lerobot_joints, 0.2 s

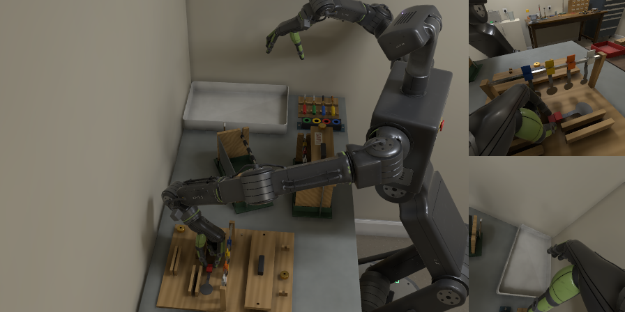R joints 88 58 -58 117 -109 96 -129, 470 -248 329, 0 0 -100, 100 1 0, 96, tips 15 -12 123, 21 106 124, 4 106 125, -13 107 122, -28 104 102. L joints 80 32 -123 41 108 -105 -145, 436 436 23, -17 47 -87, 95 32 -1, 5, tips 16 -32 125, 16 -59 126, 6 -44 74, -10 -40 66, -22 -39 59. Torso joints 448. Base. Camera -61 1376 1390, 30 -68 -67, -92 -40 -1
{"right_j1.pos": 87.6, "right_j2.pos": 58.4, "right_j3.pos": -58.1, "right_j4.pos": 116.8, "right_j5.pos": -108.6, "right_j6.pos": 95.8, "right_j7.pos": -128.7, "right_grip.pos": 100, "right_thumb_x.pos": 14.9, "right_thumb_y.pos": -12.0, "right_thumb_z.pos": 123.1, "right_index_x.pos": 21.1, "right_index_y.pos": 105.6, "right_index_z.pos": 124.2, "right_middle_x.pos": 3.9, "right_middle_y.pos": 106.3, "right_middle_z.pos": 125.3, "right_ring_x.pos": -12.5, "right_ring_y.pos": 106.7, "right_ring_z.pos": 121.6, "right_little_x.pos": -28.1, "right_little_y.pos": 104.4, "right_little_z.pos": 102.2, "left_j1.pos": 80.2, "left_j2.pos": 31.6, "left_j3.pos": -122.9, "left_j4.pos": 41.1, "left_j5.pos": 108.2, "left_j6.pos": -105.4, "left_j7.pos": -145.0, "left_grip.pos": 5, "left_thumb_x.pos": 15.6, "left_thumb_y.pos": -31.6, "left_thumb_z.pos": 125.0, "left_index_x.pos": 15.7, "left_index_y.pos": -59.4, "left_index_z.pos": 126.2, "left_middle_x.pos": 6.5, "left_middle_y.pos": -43.7, "left_middle_z.pos": 74.0, "left_ring_x.pos": -9.9, "left_ring_y.pos": -40.0, "left_ring_z.pos": 65.6, "left_little_x.pos": -21.6, "left_little_y.pos": -39.3, "left_little_z.pos": 59.4, "t1.pos": 447.9, "forward.pos": 0.0, "left.pos": 0.0, "turn_left.pos": 0.0}

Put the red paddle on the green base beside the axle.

{"right_j1.pos": 87.6, "right_j2.pos": 58.4, "right_j3.pos": -58.1, "right_j4.pos": 116.8, "right_j5.pos": -108.6, "right_j6.pos": 95.8, "right_j7.pos": -128.7, "right_grip.pos": 100, "right_thumb_x.pos": 14.9, "right_thumb_y.pos": -12.0, "right_thumb_z.pos": 123.1, "right_index_x.pos": 21.1, "right_index_y.pos": 105.6, "right_index_z.pos": 124.2, "right_middle_x.pos": 3.9, "right_middle_y.pos": 106.3, "right_middle_z.pos": 125.3, "right_ring_x.pos": -12.6, "right_ring_y.pos": 106.7, "right_ring_z.pos": 121.6, "right_little_x.pos": -28.2, "right_little_y.pos": 104.3, "right_little_z.pos": 102.2, "left_j1.pos": 81.5, "left_j2.pos": 32.6, "left_j3.pos": -122.7, "left_j4.pos": 43.0, "left_j5.pos": 108.0, "left_j6.pos": -106.1, "left_j7.pos": -144.2, "left_grip.pos": 0, "left_thumb_x.pos": 15.7, "left_thumb_y.pos": -37.8, "left_thumb_z.pos": 123.1, "left_index_x.pos": 16.3, "left_index_y.pos": -55.3, "left_index_z.pos": 124.7, "left_middle_x.pos": 6.5, "left_middle_y.pos": -43.7, "left_middle_z.pos": 71.1, "left_ring_x.pos": -9.9, "left_ring_y.pos": -40.4, "left_ring_z.pos": 63.1, "left_little_x.pos": -20.6, "left_little_y.pos": -39.3, "left_little_z.pos": 57.4, "t1.pos": 447.9, "forward.pos": -0.1, "left.pos": -0.1, "turn_left.pos": 0.0}
